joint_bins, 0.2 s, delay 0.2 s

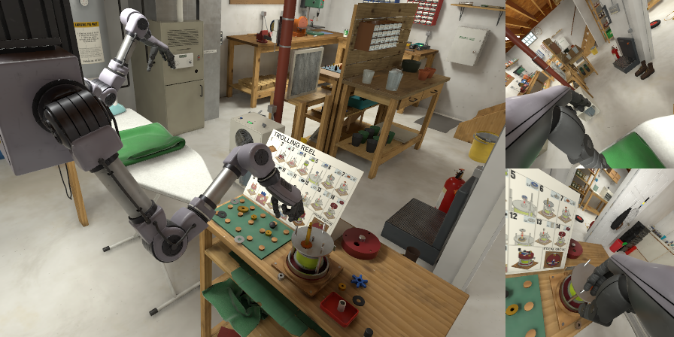R joints 14 20 109 -8 -98 45, 494 -440 182, 0 0 -100, 66 -75 0, 22, tips 15 28 124, 22 65 125, 5 66 125, -11 40 66, -27 38 60. L joints 53 27 97 28 -112 3, 592 425 415, 0 0 -100, -100 0 0, 96, tips 15 12 123, 26 -105 124, 5 -106 125, -16 -106 122, -40 -102 103. Torso joints 803. Base. Camera -152 -919 805, 62 60 -51, 73 -68 7

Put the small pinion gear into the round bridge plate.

129 127 120 117 120 151 60 128 128 128 128 128 128 128 128 128 128 128 128 128 128 128 128 128 128 128 128 128 255 128 128 128 128 128 128 128 128 128 128 128 128 128 128 128 128 128 128 128
